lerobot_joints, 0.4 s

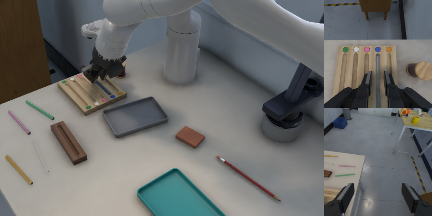R joints -87 10 -3 130 -68 58 140, 333 -605 270, 80 -1 -61, 7 -99 11, 85. L joints 58 66 -29 58 25 35 8, 285 -415 48, 0 -47 -88, -100 1 0, 22. Camera 713 341 688, -50 -56 -66, -77 63 5
{"right_j1.pos": -86.9, "right_j2.pos": 10.2, "right_j3.pos": -2.7, "right_j4.pos": 130.4, "right_j5.pos": -67.9, "right_j6.pos": 58.0, "right_j7.pos": 140.3, "right_grip.pos": 100, "left_j1.pos": 57.7, "left_j2.pos": 65.7, "left_j3.pos": -29.0, "left_j4.pos": 58.2, "left_j5.pos": 25.4, "left_j6.pos": 34.6, "left_j7.pos": 8.2, "left_grip.pos": 26}

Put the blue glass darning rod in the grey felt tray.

{"right_j1.pos": -86.9, "right_j2.pos": 10.3, "right_j3.pos": -2.7, "right_j4.pos": 130.4, "right_j5.pos": -67.9, "right_j6.pos": 58.0, "right_j7.pos": 140.3, "right_grip.pos": 100, "left_j1.pos": 57.6, "left_j2.pos": 66.3, "left_j3.pos": -28.6, "left_j4.pos": 58.8, "left_j5.pos": 25.6, "left_j6.pos": 33.1, "left_j7.pos": 8.1, "left_grip.pos": 26}
